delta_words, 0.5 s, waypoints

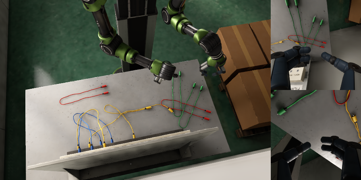R 146 1183 574, -21 98 6, -40 -3 -92, 24, tips 0 -21 130, 12 20 130, -12 20 131. L 411 1052 518, -5 97 -25, 99 1 -16, 25, tips 0 22 129, 12 -20 130, -12 -20 130. Base. Camera 2153, 0 93 38, 100 0 0

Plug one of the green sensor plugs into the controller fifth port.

R right 52 down 19 away 32 tipaway 4 cw 33 tipleft 2 close 1t500500500i500500500m500500500 L right 0 close 1t500501500i500499500m500500500 B500500500
